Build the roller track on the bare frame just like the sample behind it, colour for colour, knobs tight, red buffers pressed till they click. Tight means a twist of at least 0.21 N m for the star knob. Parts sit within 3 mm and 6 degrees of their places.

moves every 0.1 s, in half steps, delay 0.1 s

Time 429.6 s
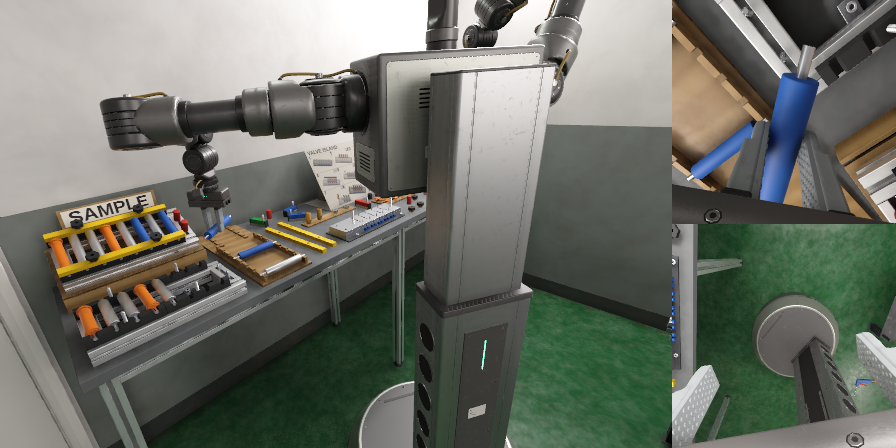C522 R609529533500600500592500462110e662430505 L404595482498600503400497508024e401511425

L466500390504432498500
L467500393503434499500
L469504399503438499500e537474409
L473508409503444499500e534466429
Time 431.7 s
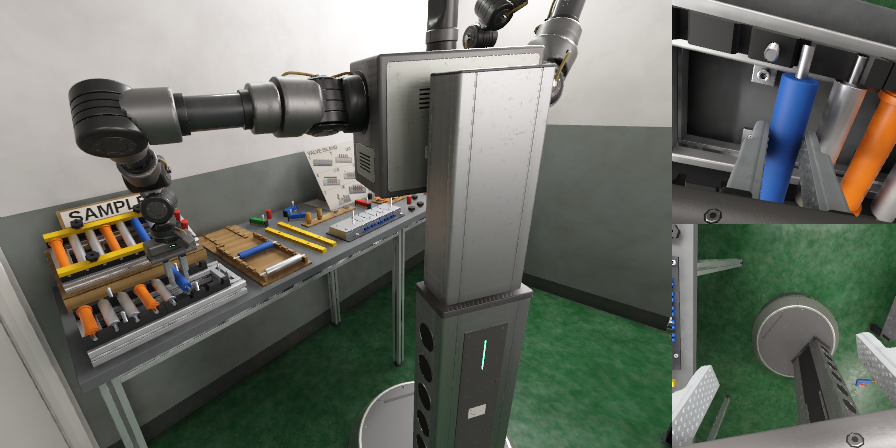C522 R609529533500600500592500462110e662431505 L391613443496600505428500430024e410506394

L504510498
L504510498498500496500
L503512499495500494500
L500516500495500494500
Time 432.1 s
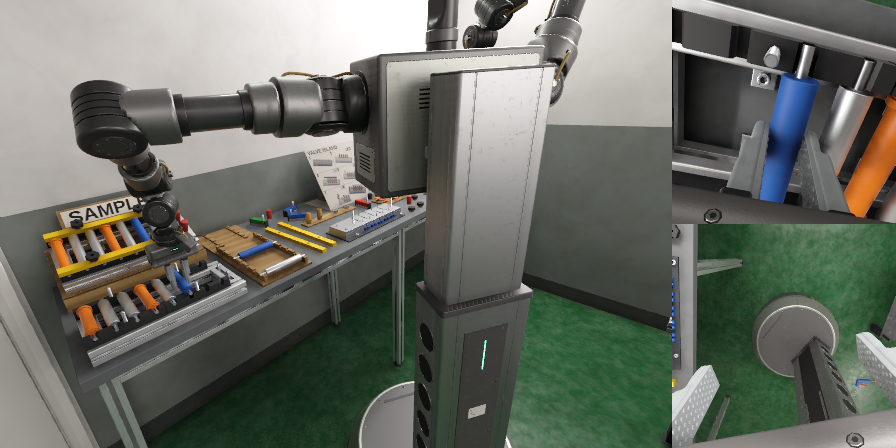C522 R609529533500600500592500462110e662431505 L391616443496600504428500430024e409507396

L499518502493500496500
L499512502497500498500
hold
hold
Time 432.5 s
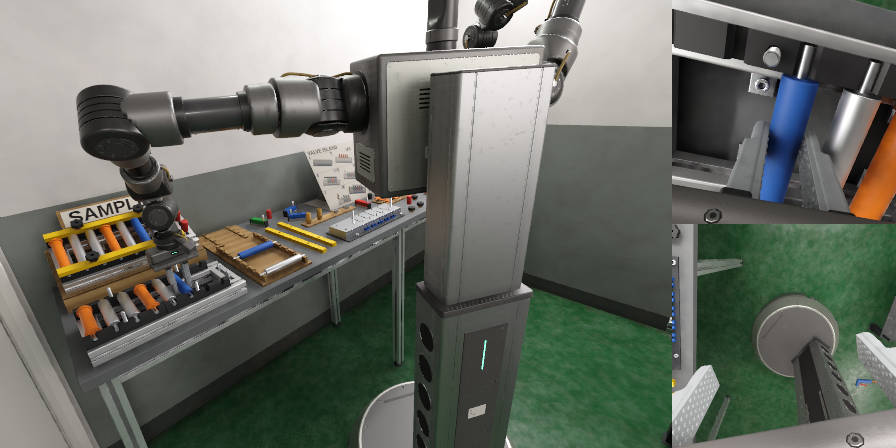C522 R609529533500600500592500462110e662431505 L391619443500600500428500430024e407508400

L500502500500500500510
L500502500500500500506
hold
hold
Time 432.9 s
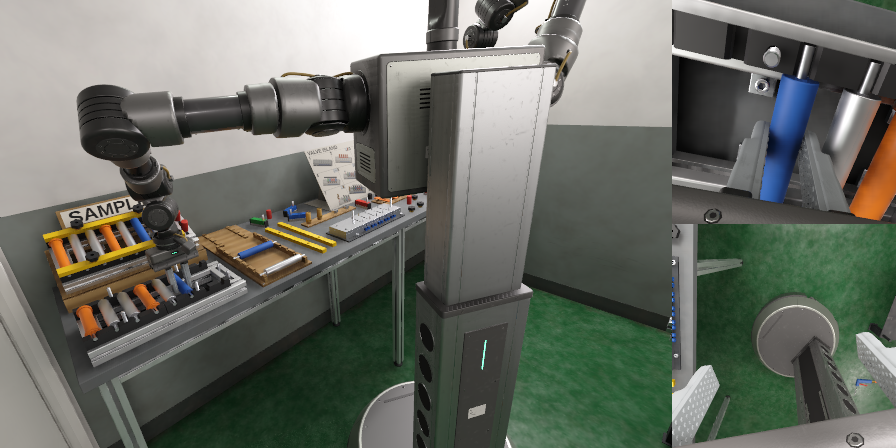C522 R609529533500600500592500462110e662431505 L391619443500600500428500430029e407508400

hold
hold
L500494500
L500476500
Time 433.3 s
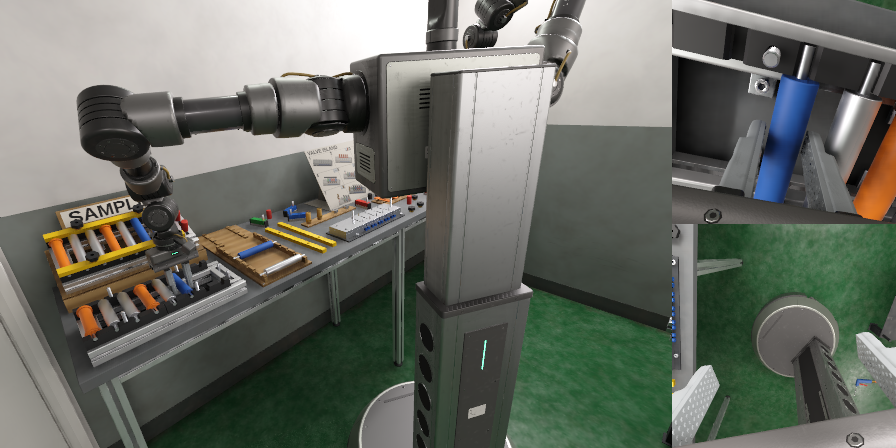C522 R609529533500600500592500462110e662431505 L391619443500600500428500430030e407508401

L503454502500502500500
L518426517500514500500e512492472
L534412535500530500500e510498482
L554432563500550500500
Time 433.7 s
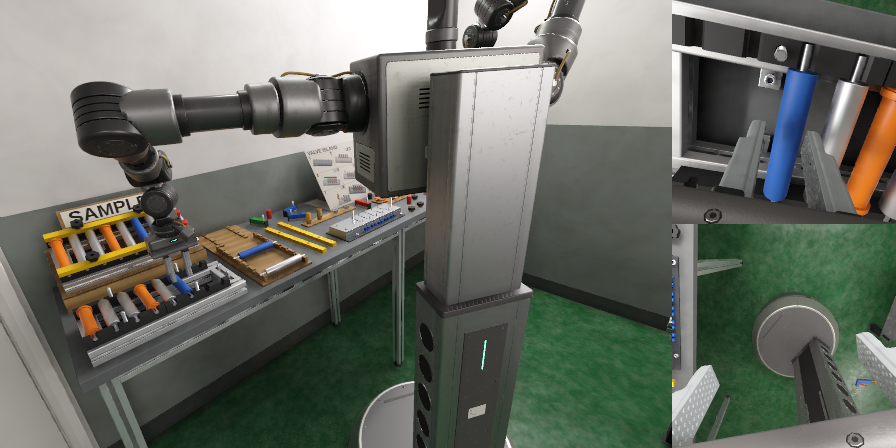C522 R609529533500600500592500462110e662430505 L393608446500600500424500435030e409507397

L570470579500564500500
L582494589498574499500
L587500586498576499500
L594500576500576500500
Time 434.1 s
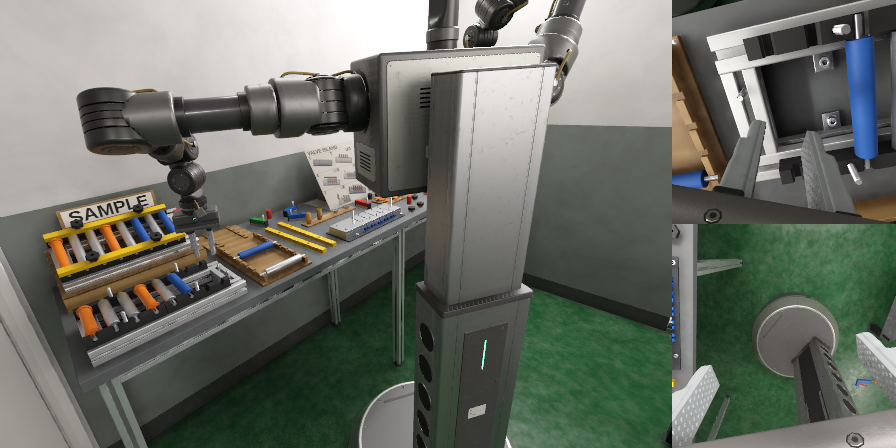C522 R609529533500600500592500462110e662430505 L407602461500600500403500474030e406508403

L600500563500574500500
L606500550500574500500
L609500543500572500500
L603500534501566498500
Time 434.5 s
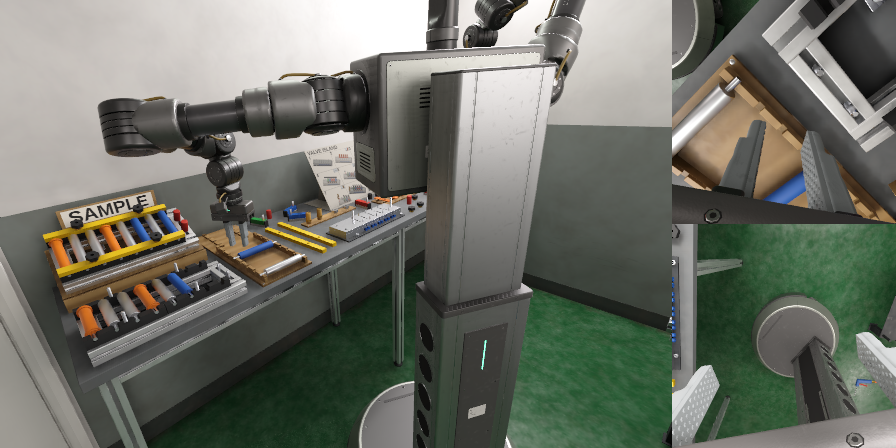C522 R609529533500600500592500462110e662430505 L427602473499600500403499526030e401512421

L597504527499562497500e498520603
L583510520498552499500e500514599
L569516516500542500500e505508593
L551526510500530500500e507506575
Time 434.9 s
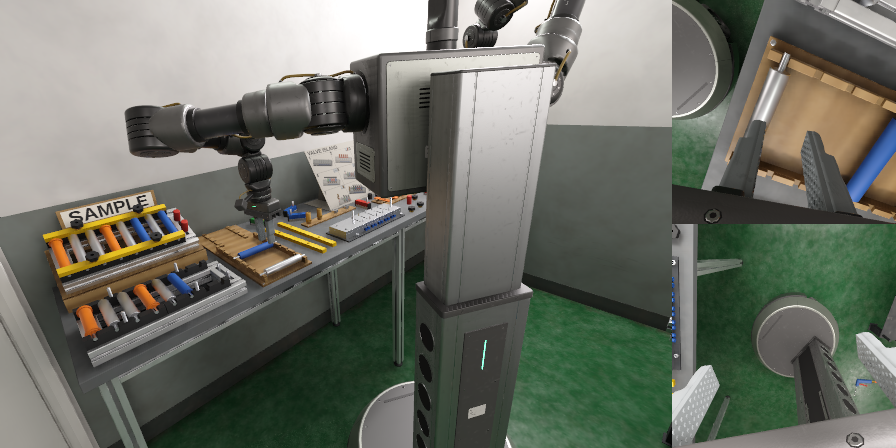C522 R609529533500600500592500462110e662430505 L445603478500600500421500562030e400516441

L534536506500522500500e508510556
L517550504e509514537
L506558502
L500548500
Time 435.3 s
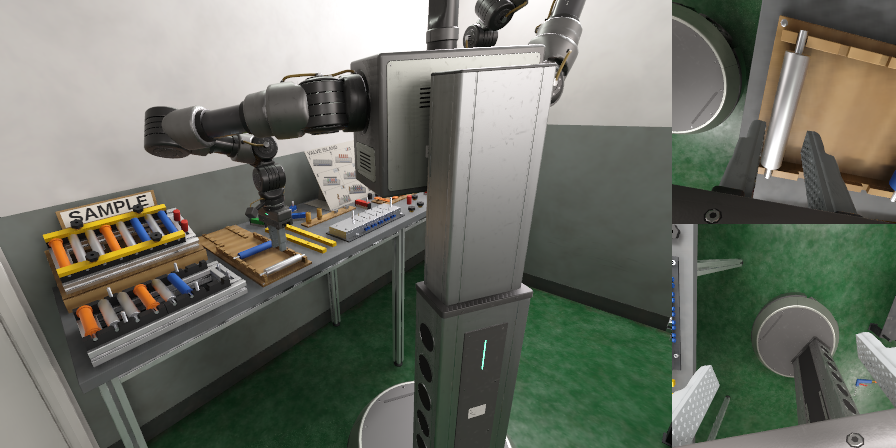C522 R609529533500600500592500462110e662430505 L452612480500600500430500572030e402519454

L500530500
L500512500
L500504500
hold
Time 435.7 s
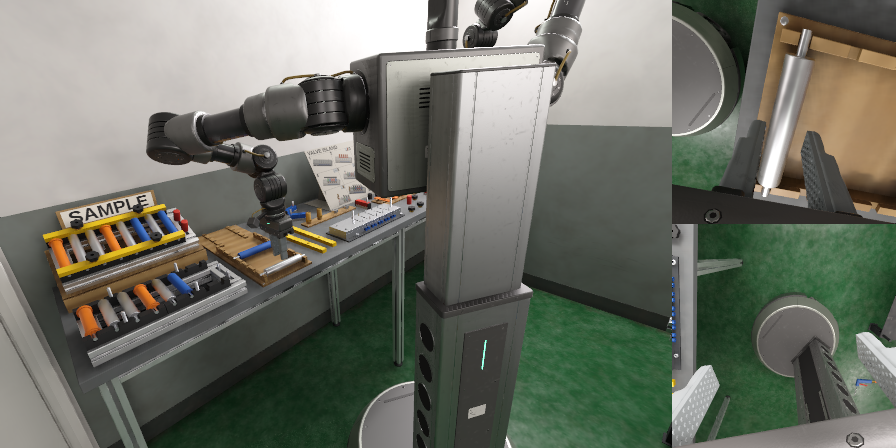C522 R609529533500600500592500462110e662430505 L452617480500600500430500571030e403522455

hold
hold
L498512496
L495524494500502500500
L491534492
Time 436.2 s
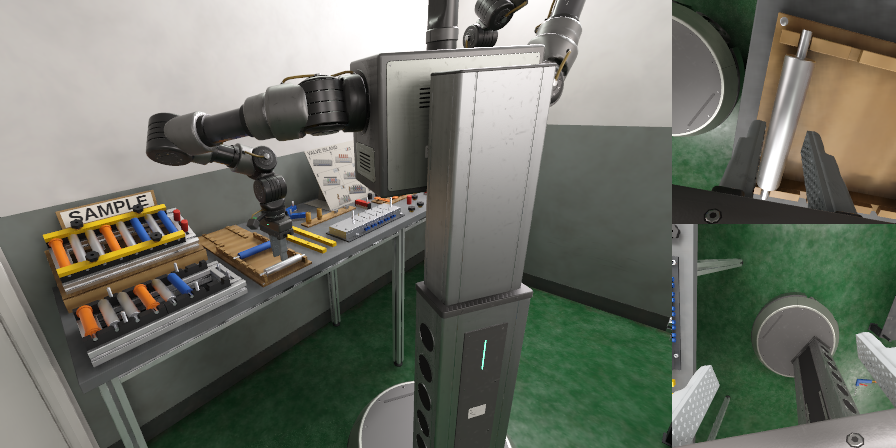C522 R609529533500600500592500462110e662430505 L451619479500600500430500571030e403522454

L492536494
L495532494
L498526496
L498514499
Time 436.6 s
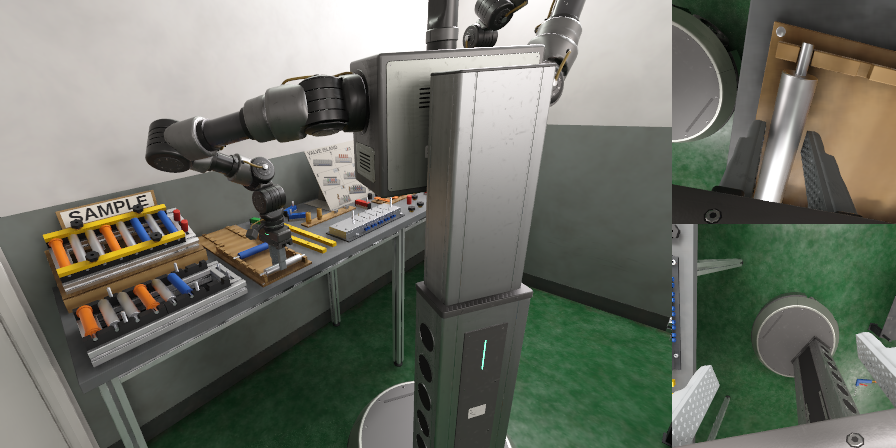C522 R609529533500600500592500462110e662430505 L450626478500600500431500572030e403526452

hold
hold
L500498500500500500484
hold
hold
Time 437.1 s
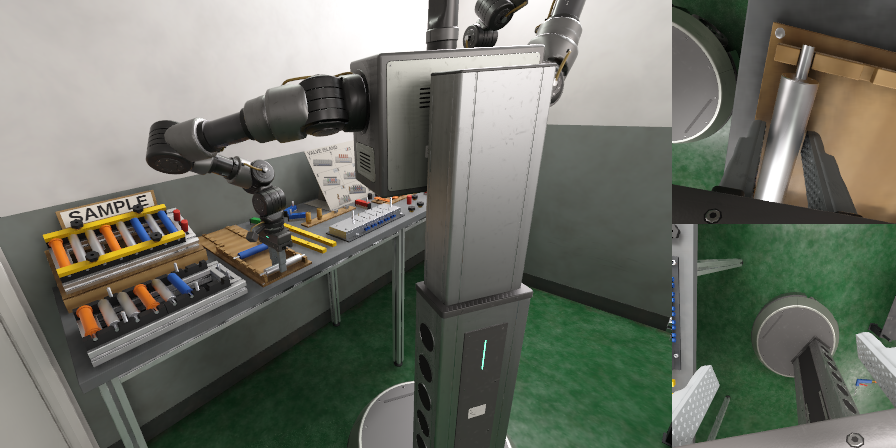C522 R609529533500600500592500462110e662430505 L450627478500600500431500572030e403527452

hold
hold
hold
L500478500
L497454501500502500500
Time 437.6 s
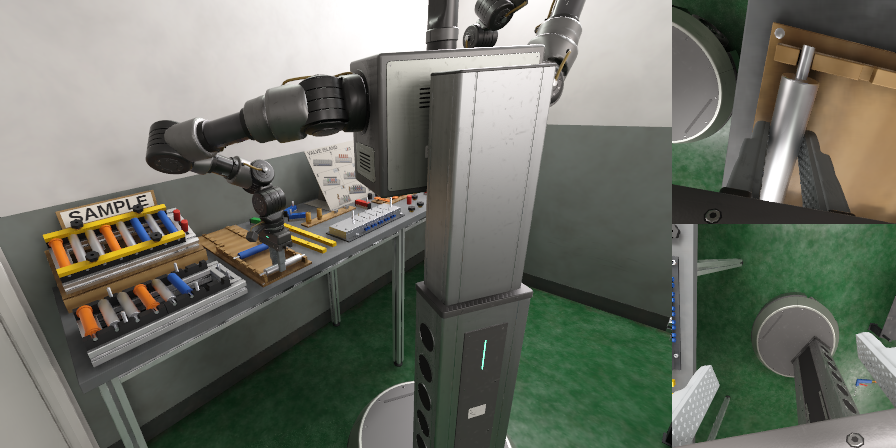C522 R609529533500600500592500462110e662430505 L450627478500600500431500572024e403527452

L485418504501510498500
L467396509498520499500
L437400518498538499500
L411424524498554499500
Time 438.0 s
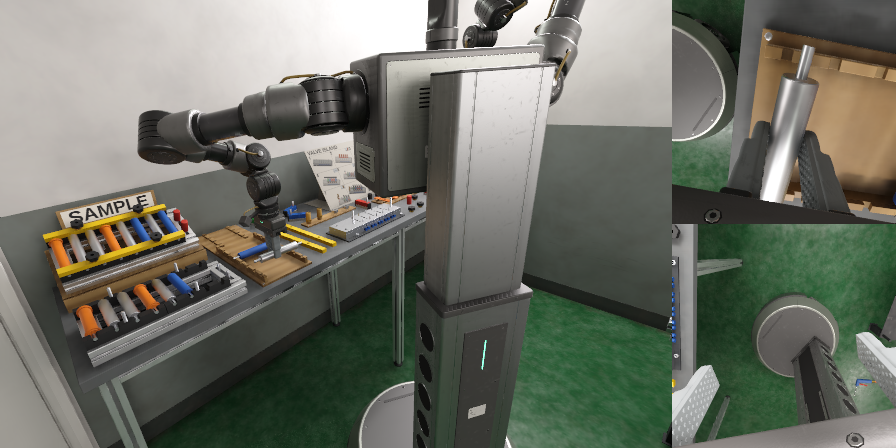C522 R609529533500600500592500462110e662430505 L447612479501600500436500577024e401519447

L394458525499566497500
L388480523499572497500
L391496508501572498500
L399500492501572498500
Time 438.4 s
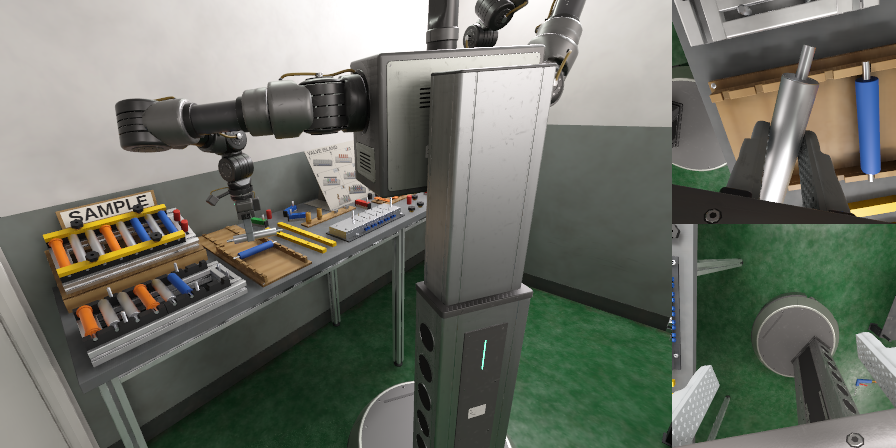C522 R609529533500600500592500462110e662430505 L427602483502600498473502596024e400512434

L410500465501572498500
L418498447501574498500
L427498426501572498500
L434500419501568498500
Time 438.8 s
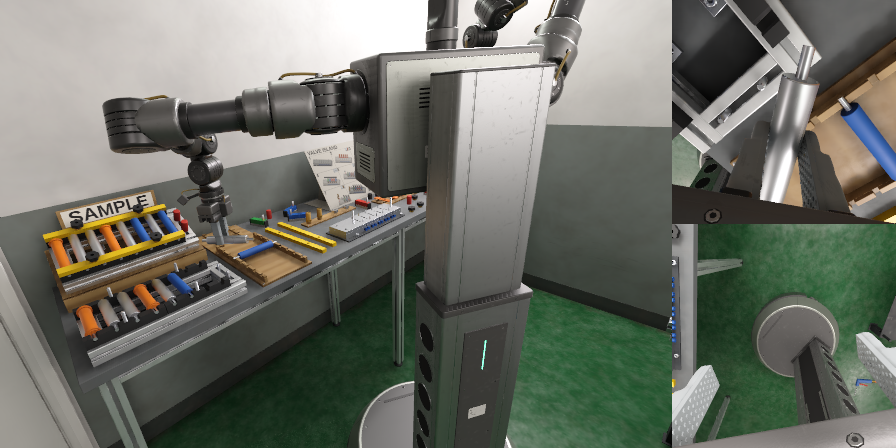C522 R609529533500600500592500462110e662430505 L408602478504600498523502597024e401512424

L446502420499558497500
L455504431499550497500
L467510446501540498500e511504462
L475520459501532498500e510508475
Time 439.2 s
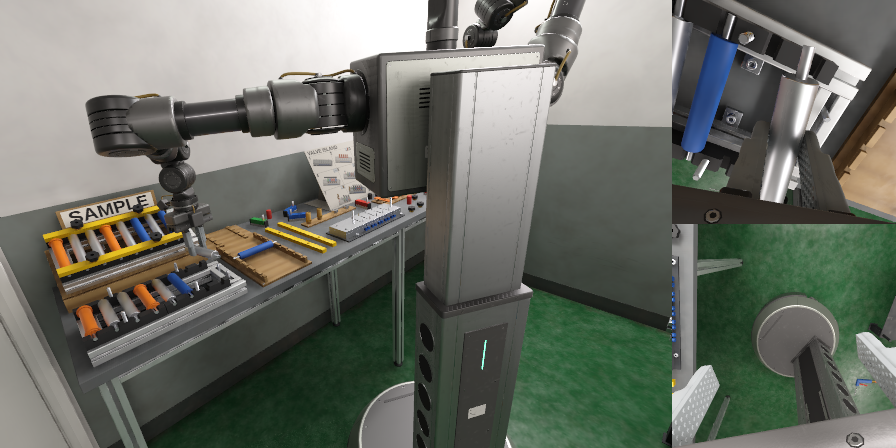C522 R609529533500600500592500462110e662430505 L397603462504600496560500580024e404510411

L486536474500518500500
L494546484500508500500
L500542493
L501526498
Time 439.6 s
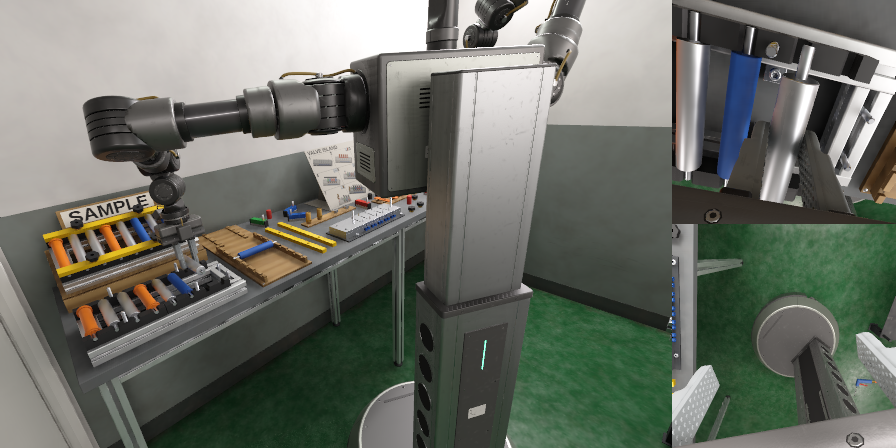C522 R609529533500600500592500462110e662430505 L393609456505600496571500570024e405512408

hold
hold
hold
hold
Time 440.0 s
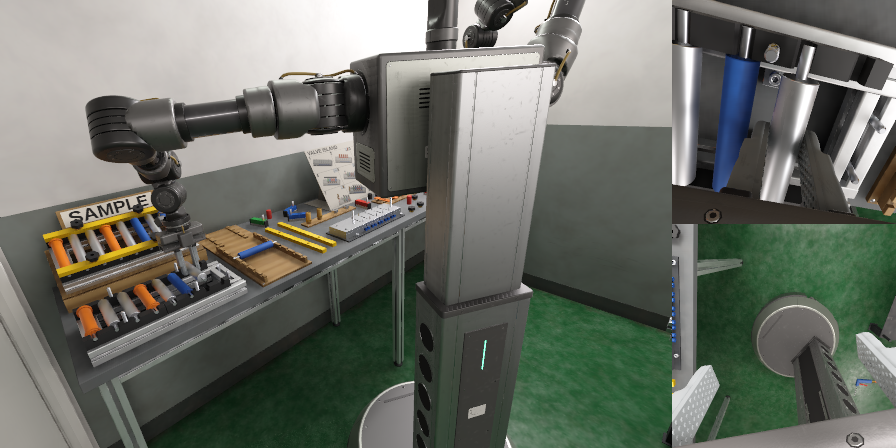C522 R609529533500600500592500462110e662430505 L393613456505600496572499570024e404512409

L500506500
L501512498
L500512500
L498508503
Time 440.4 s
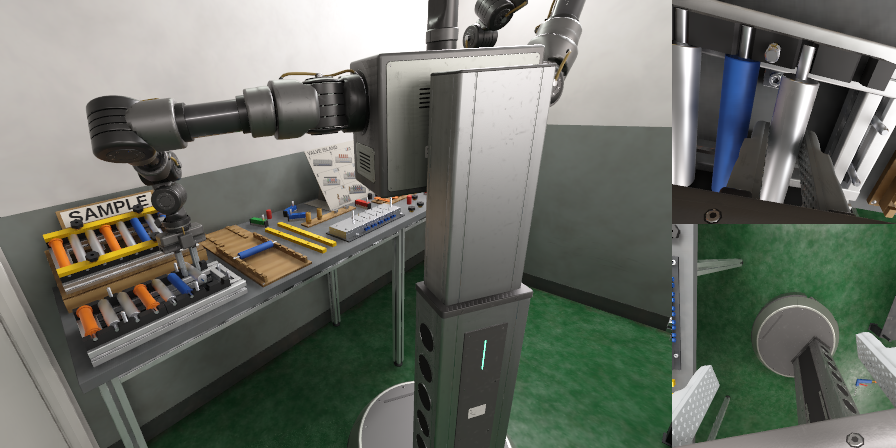C522 R609529533500600500592500462110e662430505 L393614456505600496572500570024e404512409

L498508503502500504500
L500512500504500505500
L501516498505500506500
L502518497507500504500
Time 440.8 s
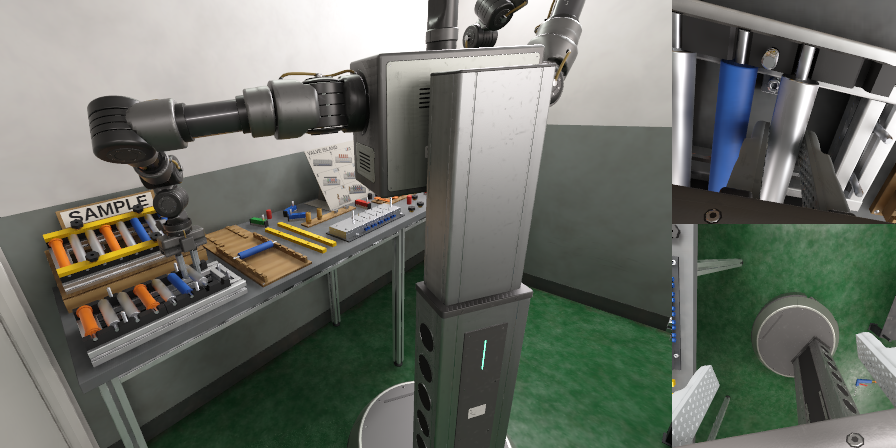C522 R609529533500600500592500462110e662430505 L393617456503600497572500570024e404512410

L501512498
hold
hold
hold
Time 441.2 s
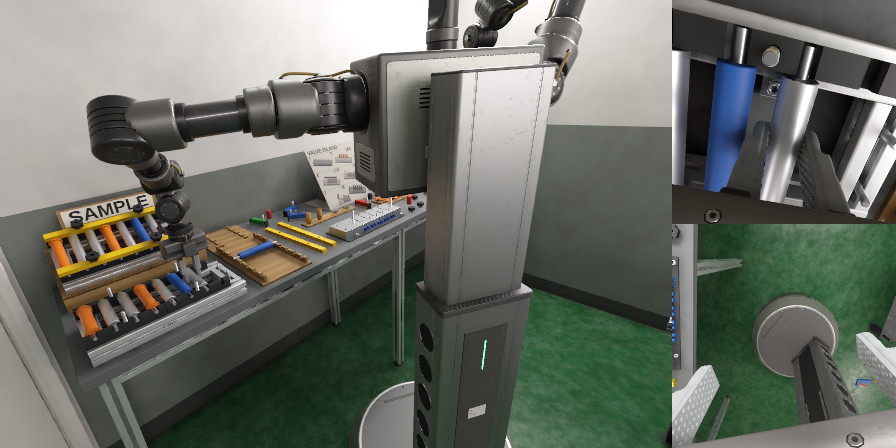C522 R609529533500600500592500462110e662430505 L393619456500600500572499570024e404512409

L500500500499500502510
L500500500500500500505
hold
L500500500500500500500
L500490500
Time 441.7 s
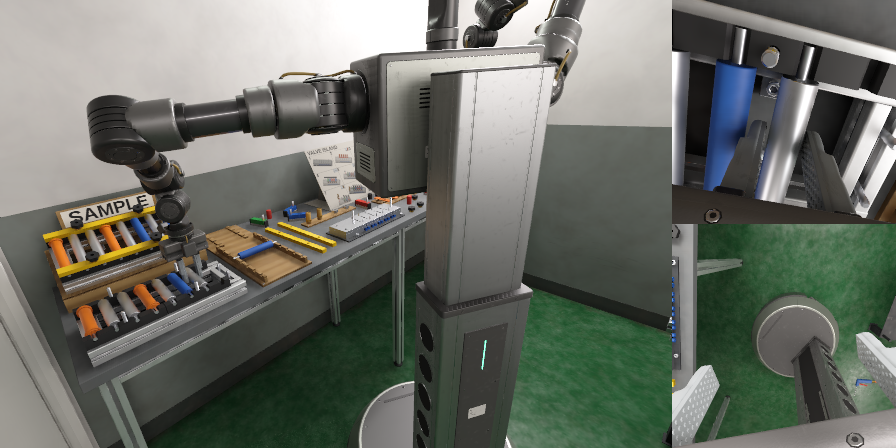C522 R609529533500600500592500462110e662430505 L393619456500600500572500570029e404512409

L500468500
L506440509500492500500
L516412526500478500500
L530418549500460500500
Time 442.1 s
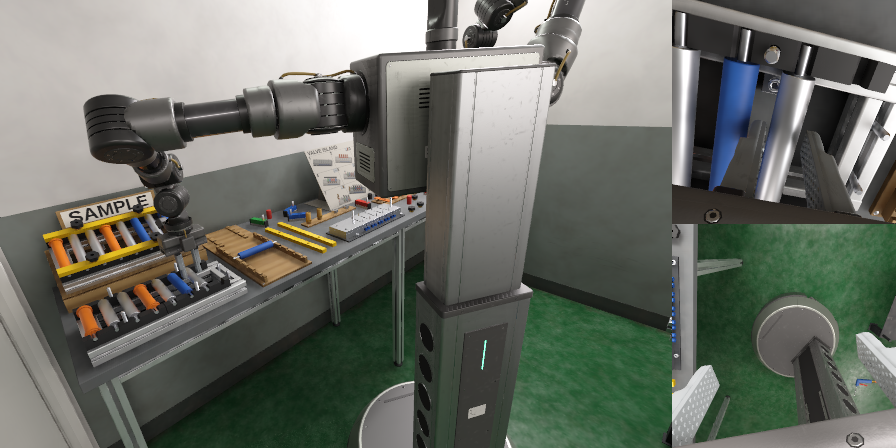C522 R609529533500600500592500462110e662430505 L393613456500600500570500571029e405511406

L539450570500442500500
L546484585498430499500
L550498590498426499500
L550500590498426499500
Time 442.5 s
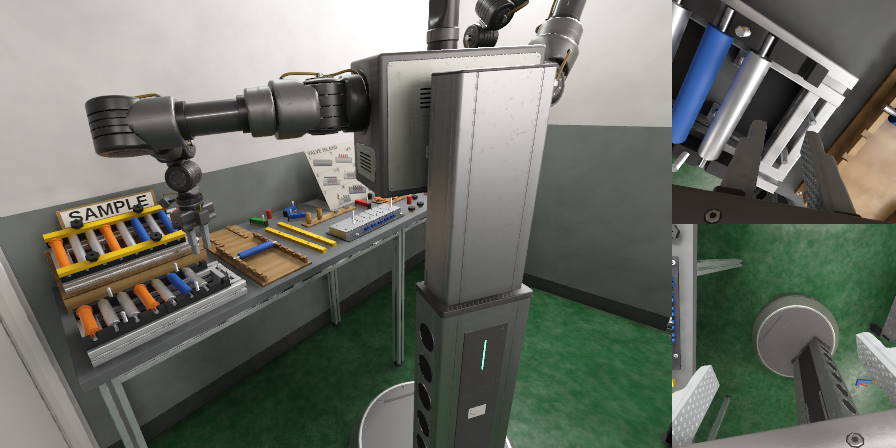C522 R609529532500600500592500462110e662430505 L400602469500600500541500591029e403511413

L551500585500426500500e486500592
L551500585500424500500e489496594
L550498587500424500500
L548500583500428500500
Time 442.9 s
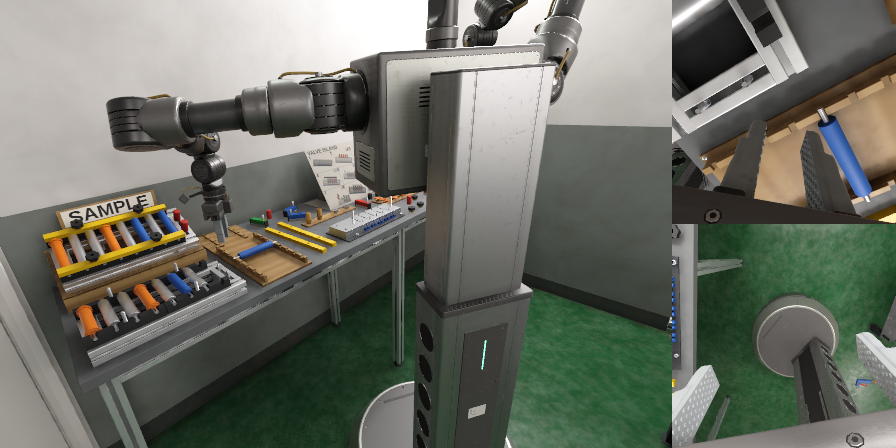C522 R609529533500600500592500462110e662430505 L410602486500600500490500600029e400511432

L544502578500434500500
L538508565500444500500
L531512555500452500500
L524520540500464500500
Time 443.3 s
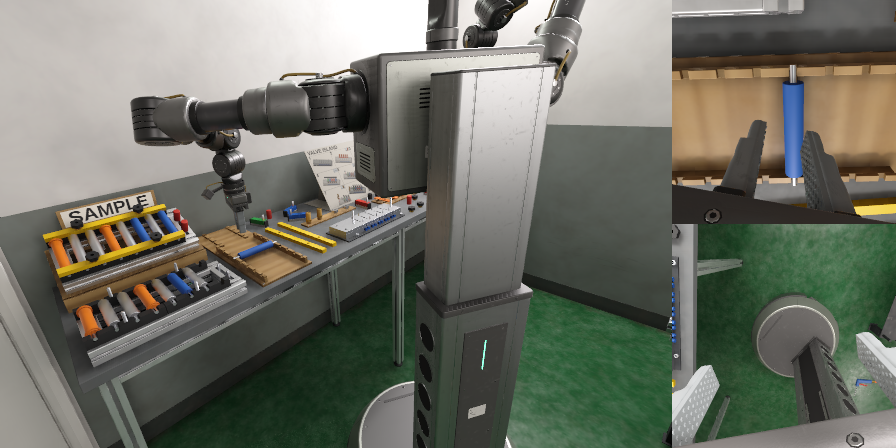C522 R609529533500600500592500462110e662430505 L419603502500600499447500585029e401512450

L517530528501474498500
L510544517503484499500
L504558508
L502556501500498500500
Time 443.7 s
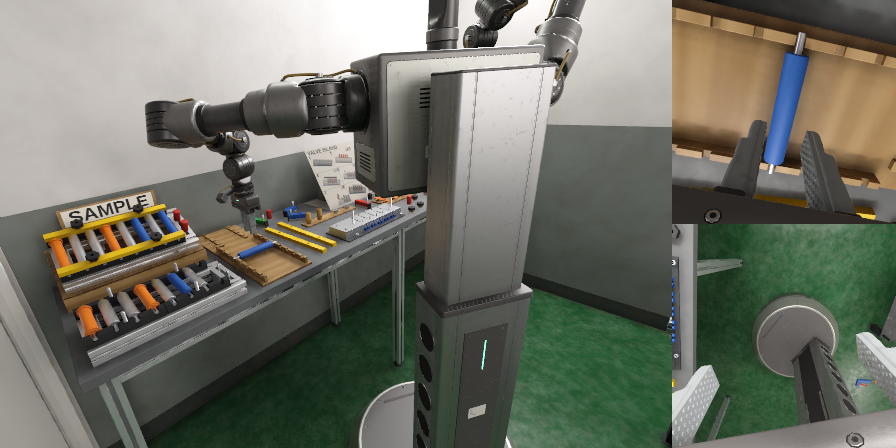C522 R609529533500600500592500462110e662430505 L423609509500600500431500573029e403515458

L500540500e503512509
L502520501
L500506500
hold
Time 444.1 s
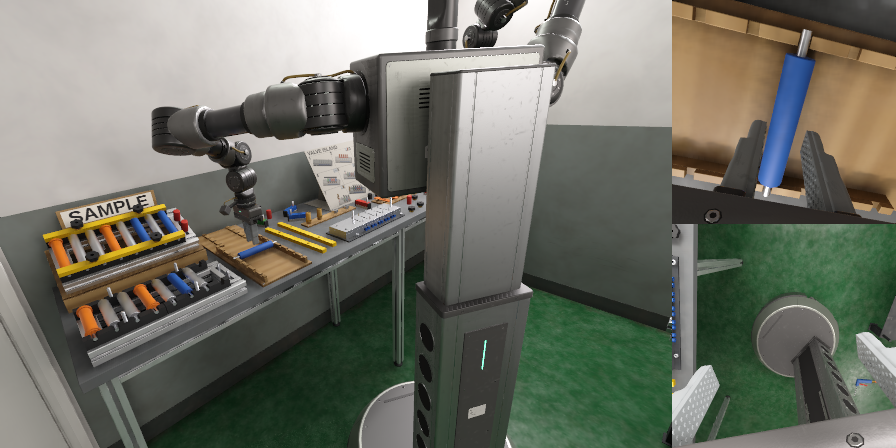C522 R609529533500600500592500462110e662430505 L423617509500600500430500572029e403518460

hold
hold
L495512497
L493524493
